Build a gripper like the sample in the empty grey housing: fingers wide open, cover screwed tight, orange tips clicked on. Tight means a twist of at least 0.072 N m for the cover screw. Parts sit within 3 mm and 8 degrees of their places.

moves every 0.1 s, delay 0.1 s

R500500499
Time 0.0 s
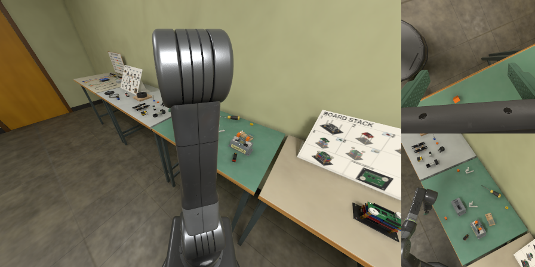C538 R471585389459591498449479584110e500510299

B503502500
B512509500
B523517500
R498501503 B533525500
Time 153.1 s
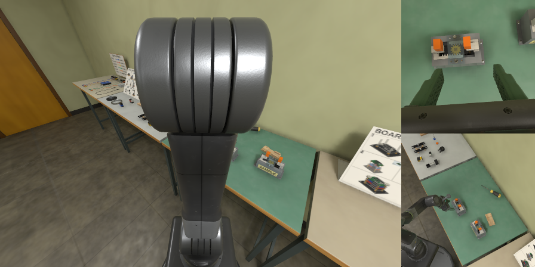C538 R538610378532585541578500438070e504509280

done
